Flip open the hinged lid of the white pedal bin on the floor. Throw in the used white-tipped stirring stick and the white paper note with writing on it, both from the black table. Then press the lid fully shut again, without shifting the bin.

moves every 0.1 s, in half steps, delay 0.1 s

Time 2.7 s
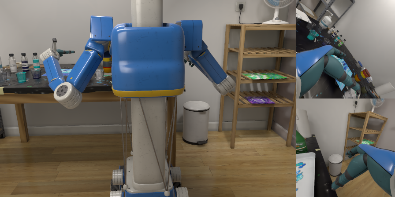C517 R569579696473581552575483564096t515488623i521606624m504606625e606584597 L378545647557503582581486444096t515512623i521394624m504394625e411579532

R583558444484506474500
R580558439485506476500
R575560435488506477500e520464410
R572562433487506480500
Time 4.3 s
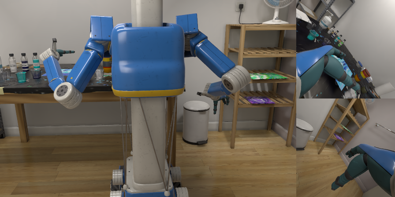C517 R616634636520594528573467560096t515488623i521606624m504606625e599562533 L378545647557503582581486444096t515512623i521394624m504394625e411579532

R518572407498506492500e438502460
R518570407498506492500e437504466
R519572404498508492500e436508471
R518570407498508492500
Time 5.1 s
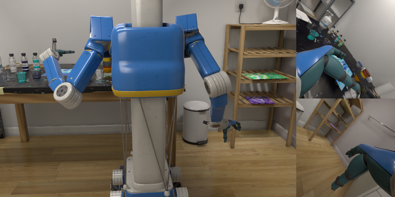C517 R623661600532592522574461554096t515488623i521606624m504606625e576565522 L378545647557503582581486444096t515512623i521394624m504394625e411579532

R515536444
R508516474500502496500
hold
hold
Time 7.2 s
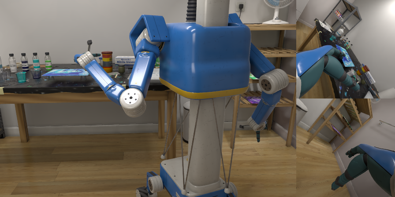C517 R679669621530590531554457572096t515488623i521606624m504606625e649567543 L424544603530503595595486471096t515512623i521394624m504394625e490579503

B490462527
B492473520
B495483513
B498493506
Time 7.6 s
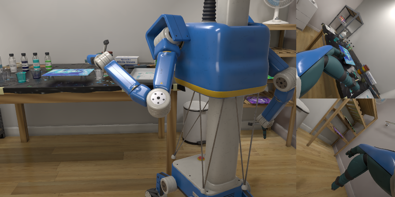C517 R691669633527590533548457577096t515488623i521606624m504606625e668567553 L440544594522503598597486479096t515512623i521394624m504394625e513579499

B501495506
B503490513
B504481523
B505473532
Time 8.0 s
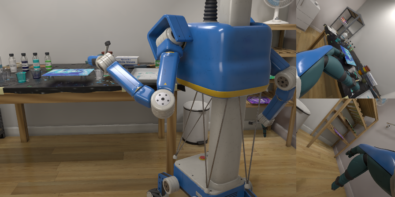C517 R691668637527590534545457578096t515488623i521606624m504606625e671567556 L440545590519503598597485482096t515512623i521394624m504394625e518579499

B507466541
B508460550
B510455558
B512450564
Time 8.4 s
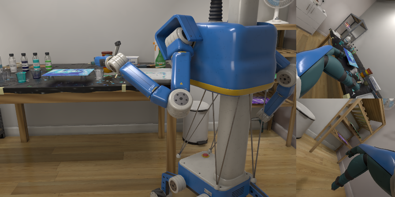C517 R693669658523590537536457583096t515488623i521606624m504606625e683567576 L450545583507503600599486493096t515512623i521394624m504394625e537579501

B513446569
B514442574
B515439579
B516437582
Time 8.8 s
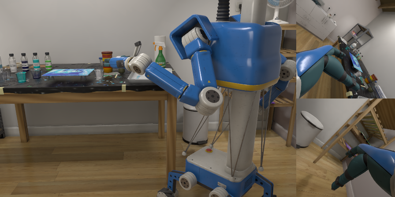C517 R690669694515590541519457588096t515488623i521606624m504606625e696567612 L466545571487503599598486513096t515512623i521394624m504394625e569579509

B516435583
B516435583
B516437581
B516438580
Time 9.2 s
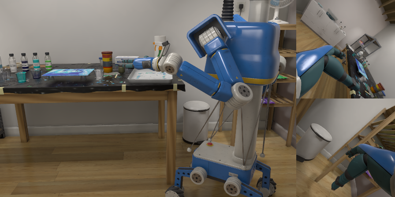C517 R677669736505590543497457590096t515488623i521606624m504606625e702567657 L490545563463503593592486537096t515512623i521394624m504394625e604579526

B515440577
B514443574
B513447568
B512451562
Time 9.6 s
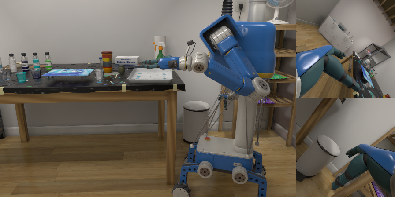C517 R654669771495590543476457587096t515488623i521606624m504606625e698567700 L512545560443503582581486557096t515512623i521394624m504394625e632579550

B510457555
B508464547
B506470539
B505476530
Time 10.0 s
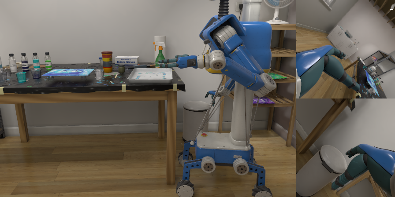C517 R634669793488590541462458582096t515488623i521606624m504606625e688567730 L529544561430503572571486569096t515512623i521394624m504394625e648579571

B503483521
B502491511
hold
hold
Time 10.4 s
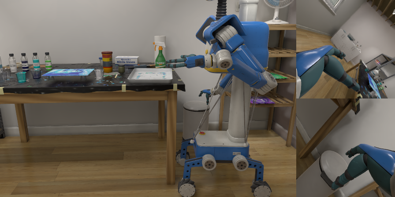C517 R624669801485590540456457579096t515488623i521606624m504606625e683567742 L535544563426503567566486574096t515512623i521394624m504394625e654579580

hold
hold
hold
hold
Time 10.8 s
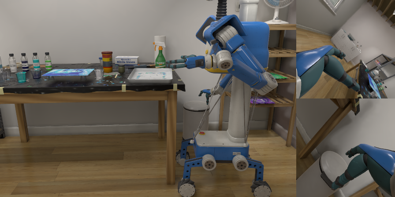C517 R624669800485590541456457579096t515488623i521606624m504606625e683567742 L535545561426503567566486574096t515512623i521394624m504394625e653579580

Ri499500500m500493500
Ri497500500m500467494
Ri495500500m501445473
Ri495500500m502449457
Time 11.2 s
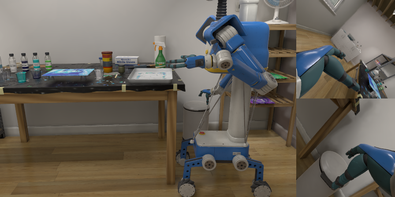C517 R624669801485590541456457579096t515488623i520606624m504594625e683567742 L535545562426503567566486574096t515512623i521394624m504394625e654579580

Rm502472461
Rm501491478
Rm501497491
Rm500499494
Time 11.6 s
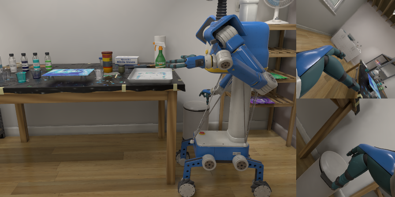C517 R624669801485590541456457579072t515488623i515605624m506544580e683567742 L535545562426503567566486574096t515512623i521394624m504394625e654579580

Rm500500496
hold
hold
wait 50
R500514500510504496500
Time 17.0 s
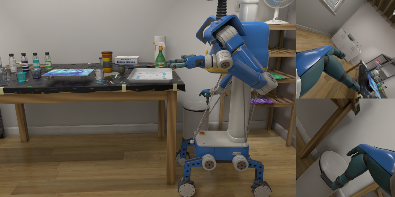C517 R624669801485590541456457579072t515488623i515605624m506543575e683567742 L535545562426503567566486574096t515512623i521394624m504394625e653579580

R501532502517510494500
R500544500523514491500
R501546502524514490500
R500550504524514490500
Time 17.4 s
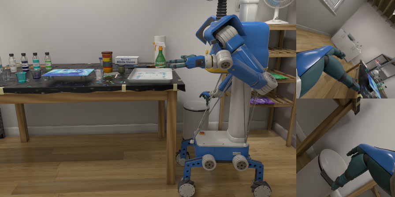C517 R625674801490586550459451577072t515488623i515605624m506543575e678574739 L535545562426503567566486574096t515512623i521394624m504394625e654579580

R498554508524514490500e428564502
R497554511523514491500e418562515
R495554515521512492500
R495552522518510491500
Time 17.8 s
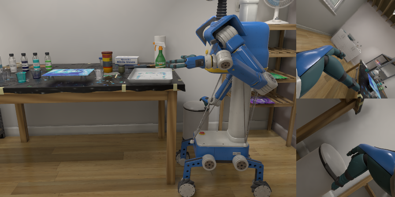C517 R625683803500578563462442572072t515488623i515605624m506543575e664587739 L535545562426503567566486574096t515512623i521394624m504394625e654579580

R493550527514508492500
R494536532510506494500
R492524533505504497500
R494514532
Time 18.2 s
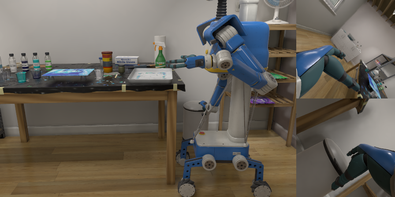C517 R624693808507570571463435567072t515488623i515605624m506543575e643597742 L535545562426503567566486574096t515512623i521394624m504394625e654579580

R494506529
R497492518499502498500
R500478507
R503470501
